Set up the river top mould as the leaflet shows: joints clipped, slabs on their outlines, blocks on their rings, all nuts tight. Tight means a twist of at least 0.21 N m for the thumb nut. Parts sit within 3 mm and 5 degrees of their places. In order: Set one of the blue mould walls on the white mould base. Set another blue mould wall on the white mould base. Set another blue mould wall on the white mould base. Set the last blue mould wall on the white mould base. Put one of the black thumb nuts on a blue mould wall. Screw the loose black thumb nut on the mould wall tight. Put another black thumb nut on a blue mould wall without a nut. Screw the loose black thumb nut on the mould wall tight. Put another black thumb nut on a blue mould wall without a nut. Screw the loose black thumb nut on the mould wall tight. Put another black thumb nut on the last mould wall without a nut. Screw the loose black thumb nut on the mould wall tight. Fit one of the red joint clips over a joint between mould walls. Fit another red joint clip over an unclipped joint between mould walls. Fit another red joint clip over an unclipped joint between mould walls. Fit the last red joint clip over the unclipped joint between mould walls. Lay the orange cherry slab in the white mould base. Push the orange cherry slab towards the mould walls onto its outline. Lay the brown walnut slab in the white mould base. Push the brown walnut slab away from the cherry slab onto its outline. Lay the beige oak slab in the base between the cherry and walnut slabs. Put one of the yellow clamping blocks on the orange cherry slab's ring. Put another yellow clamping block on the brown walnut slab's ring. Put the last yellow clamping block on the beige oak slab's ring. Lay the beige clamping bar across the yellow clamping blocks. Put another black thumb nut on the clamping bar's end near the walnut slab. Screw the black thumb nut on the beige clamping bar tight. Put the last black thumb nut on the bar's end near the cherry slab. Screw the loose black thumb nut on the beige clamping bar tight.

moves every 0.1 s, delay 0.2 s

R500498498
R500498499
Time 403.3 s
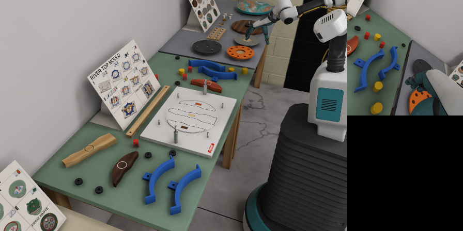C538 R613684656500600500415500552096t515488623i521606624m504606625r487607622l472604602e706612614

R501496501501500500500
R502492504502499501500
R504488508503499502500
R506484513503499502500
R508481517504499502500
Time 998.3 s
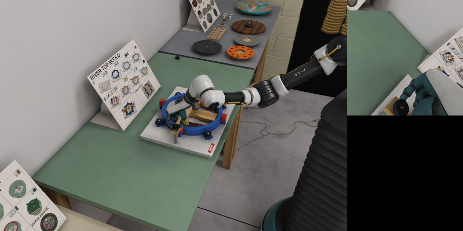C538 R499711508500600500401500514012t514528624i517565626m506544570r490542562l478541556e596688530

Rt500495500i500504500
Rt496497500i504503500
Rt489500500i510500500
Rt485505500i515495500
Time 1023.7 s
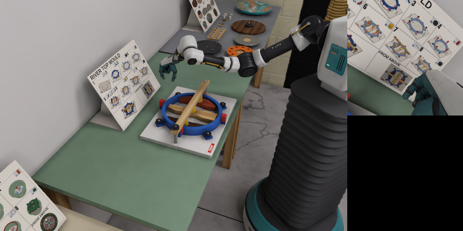C538 R491705604500600500413500549022t515521624i515573625m507543574r490540566l479539560e587686598

B486453466
B486454467
B486455467
B487457469
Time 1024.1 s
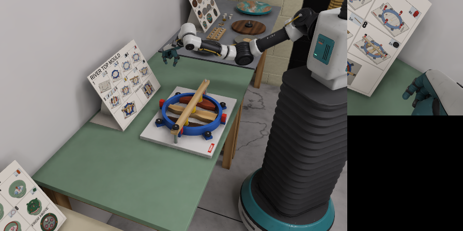C538 R495705647500600500419500559022t515521624i515573625m507543574r490540566l479539560e590686627

B488460471
B489463474
B490466476
B491468477
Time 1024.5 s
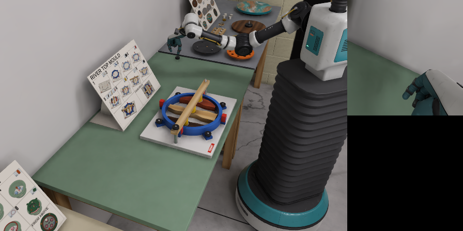C538 R501705679500600500424500565022t515521624i515573625m507544574r490540566l479539560e594686652

B493472480
B494476483
B495481486
B496485489
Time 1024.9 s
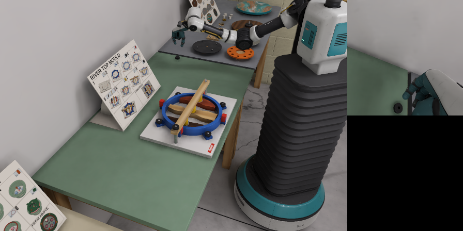C538 R507705700500600500428500569022t515521624i515573625m507544574r490540566l479539560e599686669

B497490493
B498495497
hold
hold
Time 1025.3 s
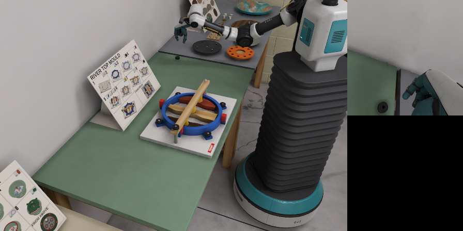C538 R509705707500600500429500571022t515521624i515573625m507544574r490540566l479539560e601686675

hold
hold
hold
hold
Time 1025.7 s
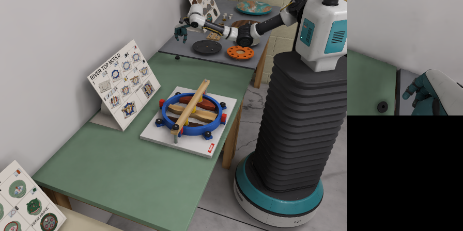C538 R509705706500600500429500571022t515521624i515573625m507544574r490540566l479539560e601686675

hold
hold
R496499504500493500500t500497501i499503500
R491503509500486500500
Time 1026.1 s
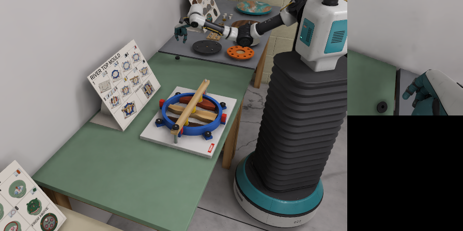C538 R509705707500600500429500571022t515521624i515573625m507544574r490540566l479539560e601686675

R489516513500483501500t500498500i500502500
R489531512500484501500i500501500
R494543507500490501500
R498544502
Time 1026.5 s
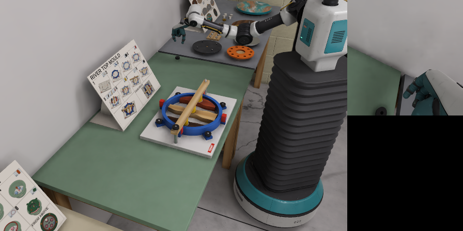C538 R505711711500600500417501555026t515518624i515575626m507544574r490540566l479539560e601684678

R502538499
R502527499
R502515499501500500500
hold
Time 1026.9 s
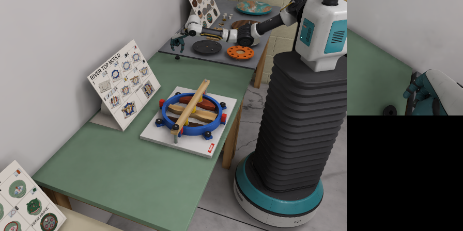C538 R504727712500600499415500552026t515518624i515575625m507544574r490540566l479539560e602687676

hold
hold
R501499499
R501501499
R501503499
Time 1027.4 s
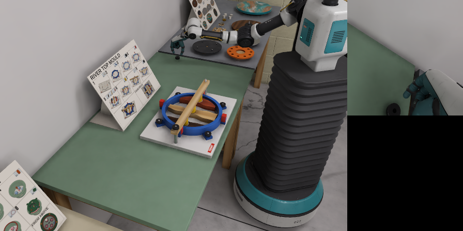C538 R504729712500600500415500552026t515518624i515575625m507544574r490540566l479539560e602687676

R501503499
R501504499
R501503499
R502504499
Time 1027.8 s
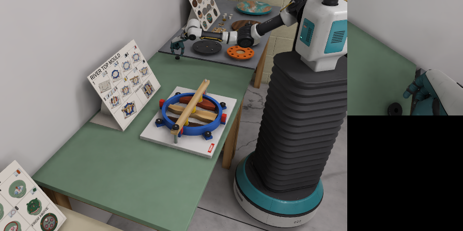C538 R504730712500600500415500552026t515518624i515575625m507544574r490540566l479539560e602687675

R502503499
R502504499
R501503499
R501503499
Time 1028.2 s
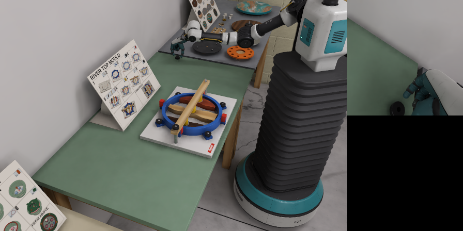C538 R504733712500600500415500552026t515518624i515575625m507544574r490540566l479539560e602688674

R501503500
R502504500
R502504499
R502502499
